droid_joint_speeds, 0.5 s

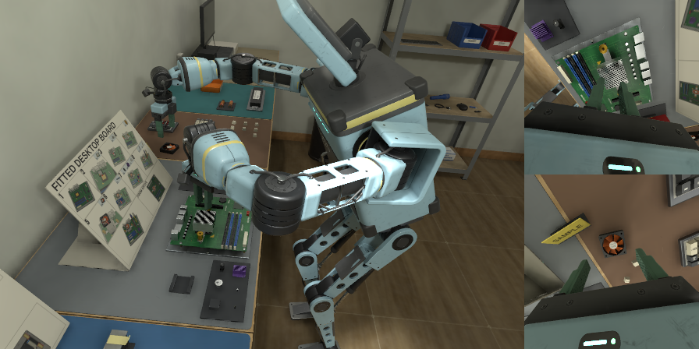R joints 118 35 -100 50 -83 85 -143, 652 -378 98, -1 0 -100, -40 -92 1, 82. L joints 119 31 -93 98 93 -88 -68, 507 123 128, 0 0 -100, 70 -71 0, 26. Torso joints 417. Base. Camera 492 896 764, -15 -81 -57, -99 14 7

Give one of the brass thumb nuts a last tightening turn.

[0.00, 0.00, 0.00, 0.00, 0.00, 0.00, 0.00, 0.25, -0.16, 0.21, -0.05, 0.00, -0.15, 0.13, 0.23, 0.77, 0.000, 0.000, 0.000, 0.000]
